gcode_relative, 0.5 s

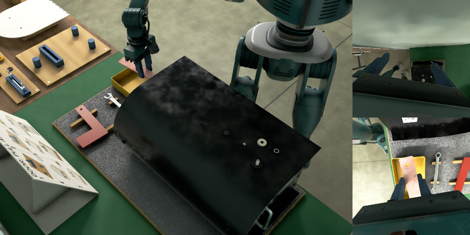R 195 -472 155, 6 12 -99, 92 -39 0, 32. L 559 162 600, 13 31 -94, 66 -74 -15, 110. Base. Camera 1154 -137 1106, -63 -15 -77, -23 97 0

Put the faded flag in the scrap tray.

T1 G91 G1 X-0.3 Y-0.8 Z-9.2 A0.0 B0.0 C0.0 S0.4
